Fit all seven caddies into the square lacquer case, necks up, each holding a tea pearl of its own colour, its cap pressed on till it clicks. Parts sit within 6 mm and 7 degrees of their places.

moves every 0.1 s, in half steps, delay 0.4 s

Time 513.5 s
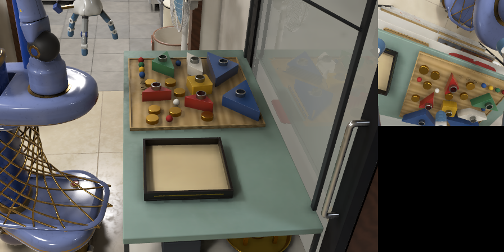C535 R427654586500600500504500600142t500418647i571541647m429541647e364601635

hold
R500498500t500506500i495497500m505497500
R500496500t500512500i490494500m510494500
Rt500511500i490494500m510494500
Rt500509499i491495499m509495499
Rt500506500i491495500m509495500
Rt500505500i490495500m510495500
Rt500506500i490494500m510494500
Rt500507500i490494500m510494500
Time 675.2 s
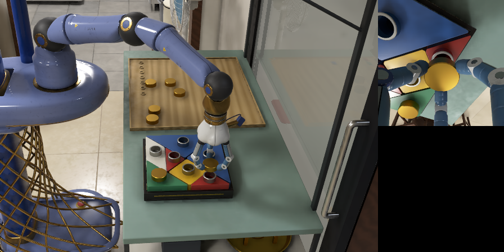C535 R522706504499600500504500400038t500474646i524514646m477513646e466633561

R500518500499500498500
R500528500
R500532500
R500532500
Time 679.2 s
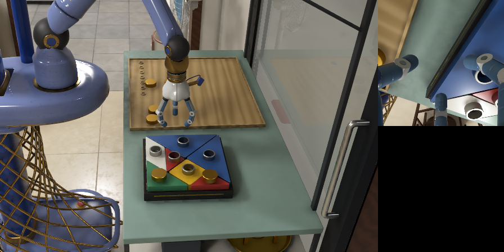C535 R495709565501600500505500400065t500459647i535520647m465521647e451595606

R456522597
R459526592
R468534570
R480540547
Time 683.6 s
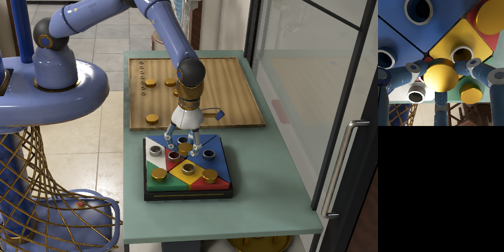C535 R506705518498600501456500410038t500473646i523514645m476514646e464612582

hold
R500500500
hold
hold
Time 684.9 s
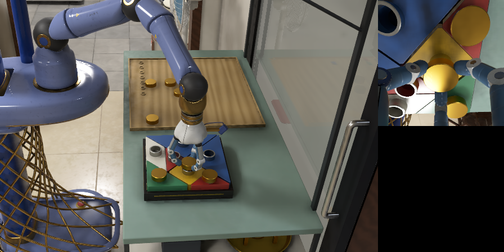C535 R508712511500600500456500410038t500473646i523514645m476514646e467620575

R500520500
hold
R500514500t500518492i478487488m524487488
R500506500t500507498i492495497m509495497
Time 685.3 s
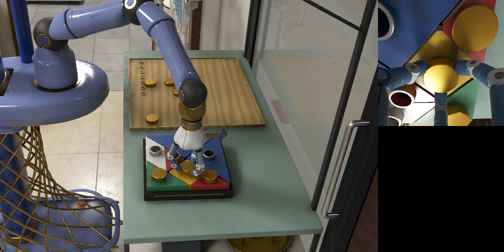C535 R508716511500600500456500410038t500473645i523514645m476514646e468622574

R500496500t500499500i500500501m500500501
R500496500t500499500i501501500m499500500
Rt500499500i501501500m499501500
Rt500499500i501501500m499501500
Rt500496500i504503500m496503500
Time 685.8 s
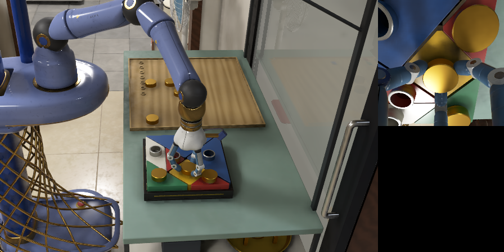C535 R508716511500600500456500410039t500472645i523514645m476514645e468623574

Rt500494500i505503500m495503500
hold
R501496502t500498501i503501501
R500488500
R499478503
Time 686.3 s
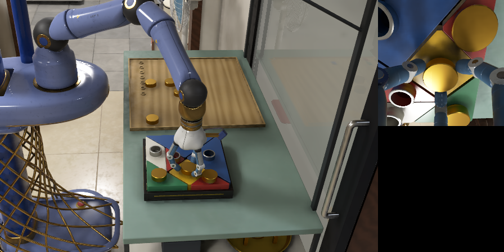C535 R508716511500600500456500410046t500469646i526515646m473515646e468622574

R494468513500498500500
R489464529500496500500t500497500i503501500m498501501
R478470554500492500500t500495500i505503500m496503501
R468480576500488500500t500495500
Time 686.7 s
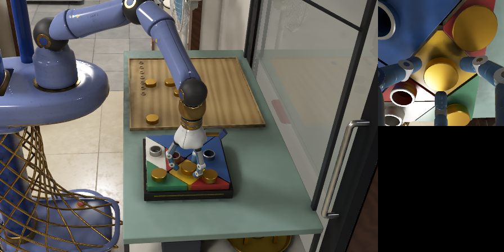C535 R508715511500600500456500410055t500464647i531518647m469518646e468622575

R463488592499484503500m497502500
R460494600499482503500
R458498602501480502500e466450570
R458500602501480502500
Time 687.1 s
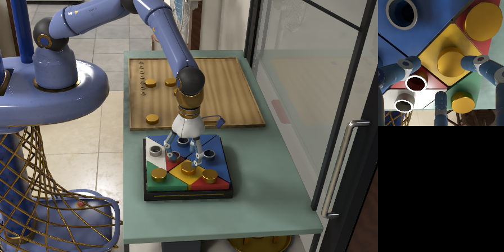C535 R505708517501600500458500409060t500462647i533519647m467519647e465614580

R459504604501480502500
R459506604501480502500
R458510602501480502500
R460512600501480502500
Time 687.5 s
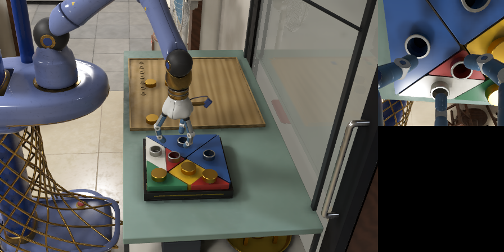C535 R497707537501600499470500405066t500459647i536521647m465521647e458602595

R460516600501482502500
R460520600503484501500
R461528597503488501500
R464538588501494502500
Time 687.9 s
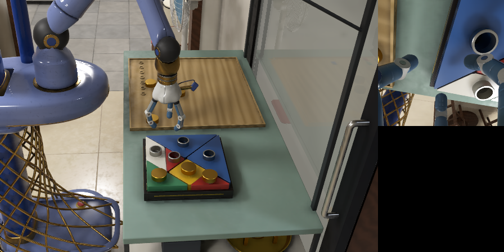C535 R488708559501600499484499401066t500459647i536521647m464521647e449593606

R473548566
R484552539
R492546515
R497532505
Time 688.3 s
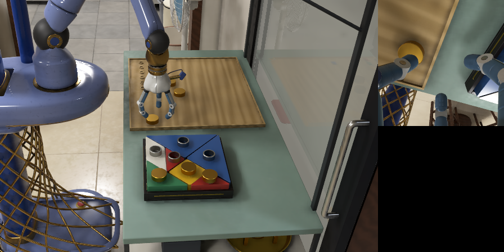C535 R480713579501600500496500400066t500459647i536521647m464521647e441588614

R498516501
R500504500
hold
hold
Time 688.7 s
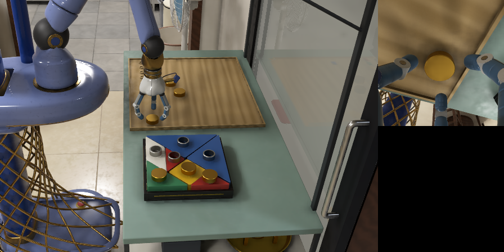C535 R476723589500600499497499400066t500459647i536521647m464521647e444591617

hold
R500508500502498499500
R500516500t500503500i497498500m503498500
Rt500509500i492496500m508495500
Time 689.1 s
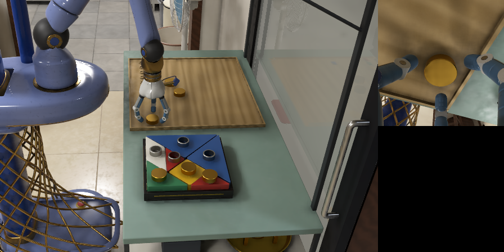C535 R476725589500600499497499400066t500459647i536521647m464521647e446592616

R500504500t500512500i489494500m511494500
Rt500512500i489494500m511493500
R500500500t500504499i495497498m505497498
Rt500512496i485491494m515491494
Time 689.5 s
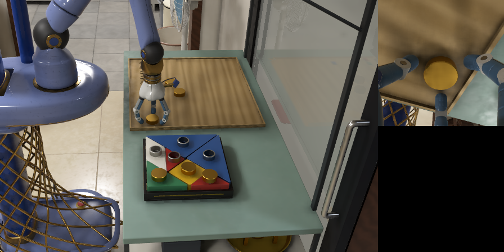C535 R476727589500600500497500400063t500461647i534520647m466520647e447593615

Rt500520491i475486487m525486487
Rt500526488i470483482m531482482
R500498500i470483482
R500486500m530483482
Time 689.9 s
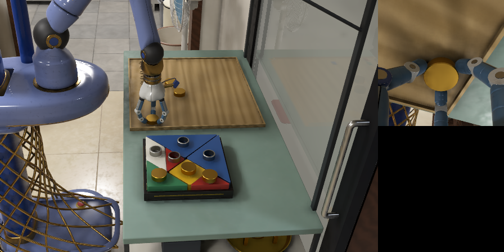C535 R476727589500600500497500400042t500471647i525515646m475514647e447593615

R502474493500498500500
R509458472500492500500
R518446448500486500500
R527446422500478500500e492488475
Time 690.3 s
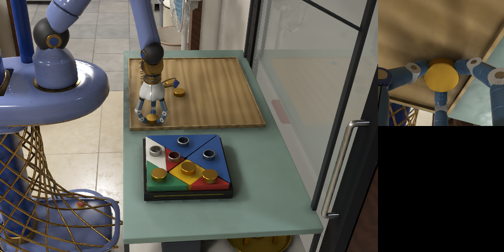C535 R476727589500600500497500400038t500474646i524514646m476514646e447593615

R529452404498468501500
R534462394498462501500
R535468391501460502500
R535472389501460502500
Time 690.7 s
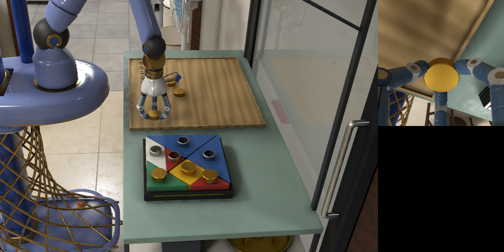C535 R479718582501600501505501400038t500474646i524514646m476514646e443589613

R535474391500460500500
R535478391499462498500
R535482391499464498500
R534488398497470499500
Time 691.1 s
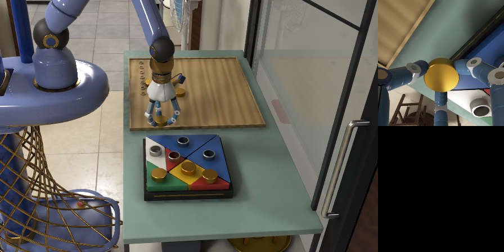C535 R486710560499600501531501405038t500474646i524514646m476514646e446590603

R529494410497478499500
R519500437499488498500
R510504461
R505504484
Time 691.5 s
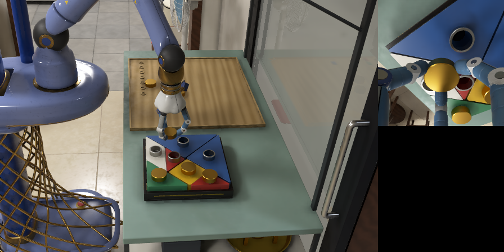C535 R493705537499600501556501417038t500474646i524514646m476514646e451595590

R503502497
hold
hold
R498508501
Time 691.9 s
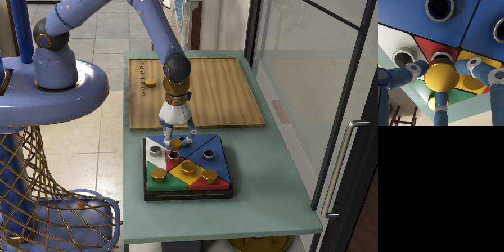C535 R497705525500600501562501422038t500474646i524514646m476514646e455601580

R497518503
R499528503
R498534501
R497534499
R500528500i469484482
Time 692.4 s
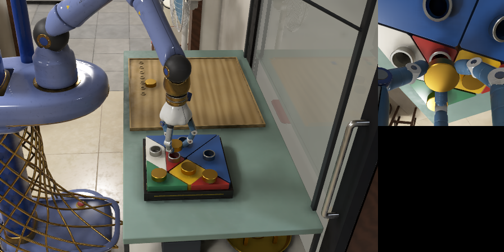C535 R497706525500600501562500422038t500474646i524514646m476514646e455601580

R501524502
R500524500
R498520501e511514501
R500518500
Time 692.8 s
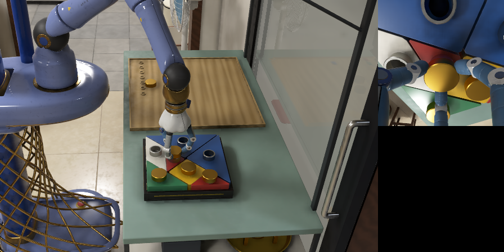C535 R496713525500600501562501422038t500474646i524514646m476514646e457604579

R500516500
R500514500501500502500t500518492i477486488m524486488
R500506500t500506498i492495497m509495497
R500496500t500499500i500500501m500500501
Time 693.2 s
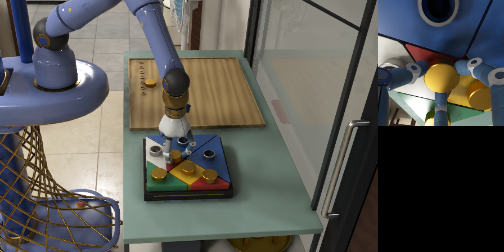C535 R496716525500600500562500422038t500474645i524514646m476514646e459606578

R500496500t500499500i501501500m499501500
Rt500499500i501501500m499501500
R498498501t500499499i501501499m499501499
Rt500495500i504502500m496502500
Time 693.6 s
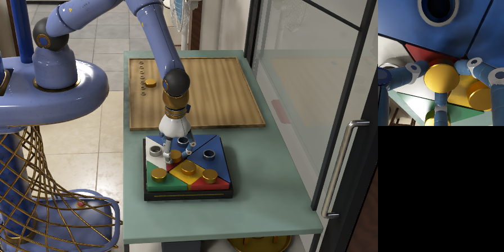C535 R496716525500600500562500422039t500474645i524514646m476514646e459606579

Rt500494500i505503500m495502500
Rt500495501
R500498500t500497501i502501501
R500488500
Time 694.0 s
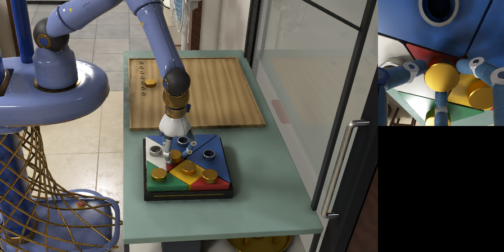C535 R496716525500600501562501422044t500471645i526516646m474516646e459606579

R501476502
R501464515
R500462532t500497500i502501500m498502500
R504470562t500494500i505502500m495503500
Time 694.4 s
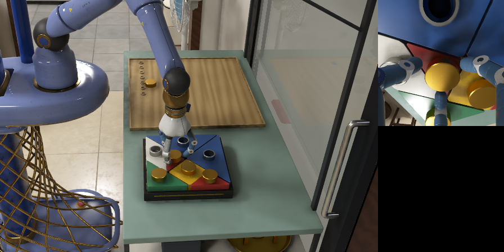C535 R496715525500600501562501422055t500465646i531518647m469517646e459606579

R504480587t500495500
R503490604
R503496611
R504500613
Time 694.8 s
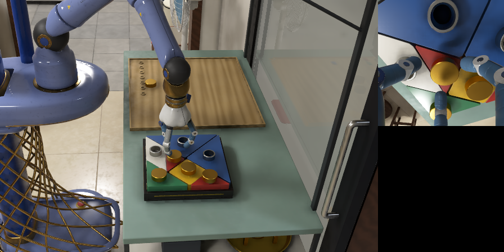C535 R496708530500600500562500421058t500463647i532519647m468518646e456602582

R504502613500498500500
R502506613
R502508613
R502508613
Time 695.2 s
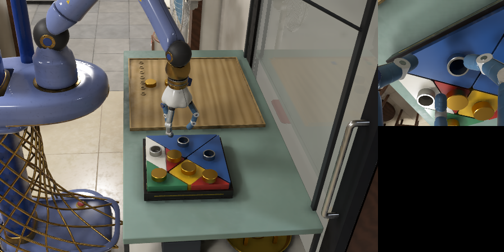C535 R497707552500600500562500422066t500459647i535520647m464520646e451595594

R502508613503498501500e485498558
R504510613e487502557
R504512613e489504554
R504514613500498500500e489506550
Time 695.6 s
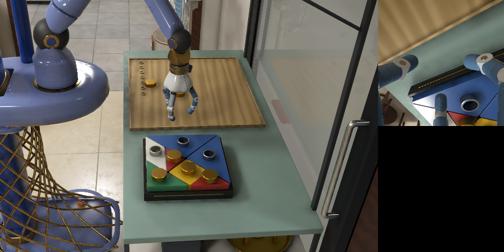C535 R498708575500600500563500422066t500459647i536520647m464520646e447591606

R502516613e490508552
R504518613
R503520611
R502524607
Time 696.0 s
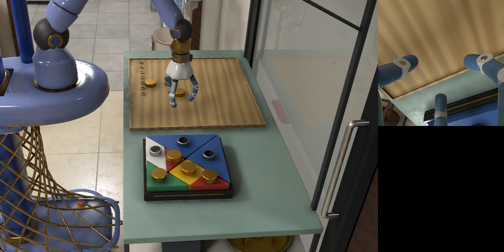C535 R498710599500600500563500423066t500459647i536520647m464520646e444591618

R502526601
R501534578
R501540552
R500538525
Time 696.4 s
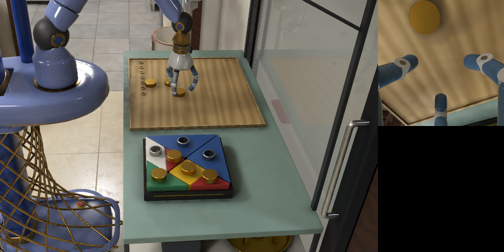C535 R499714622500600499564500423066t500459647i536520647m464520646e442594629

R501530508
R500516500
hold
hold
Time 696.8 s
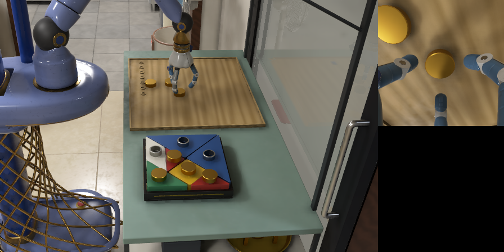C535 R500722637500600499564500423066t500459647i536520647m464520646e443600638

hold
R501508496
R500516494t500503500i497499500m502499500
R499512496t500508500i492496500m507496500
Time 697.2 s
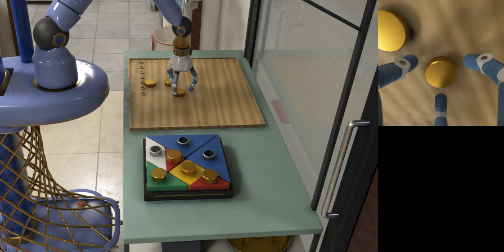C535 R500725637500600500564500423066t500459647i536520647m464520646e445602639

R499504498t500512500i489494500m510494500
Rt500512500i489494500m510494500
Rt500505500i495497499m509495500
Rt500505500i496497499m504498500
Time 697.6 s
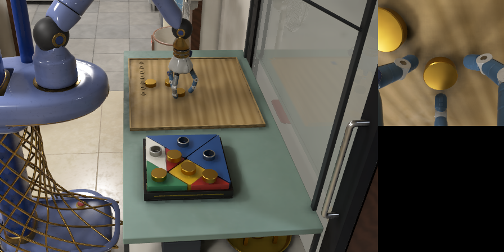C535 R500727636500600500564500423063t500461647i534520647m465520646e446603638

Rt500506498i492495497m506497498
Rt500516494i480489491m517490492
R500498500t500524489i470483483m528484484
R499488498t500523489i471483483m528484484
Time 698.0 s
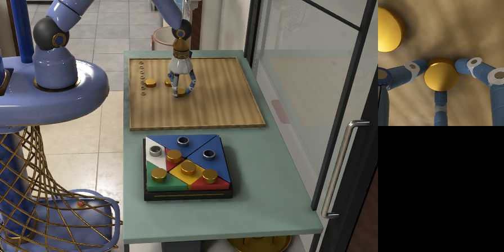C535 R499727636500600500564500423042t500471647i525515647m475515647e446603638

R500476494i473484484
R504466473t500522490m527484485
R511460450t500521490
R518462422
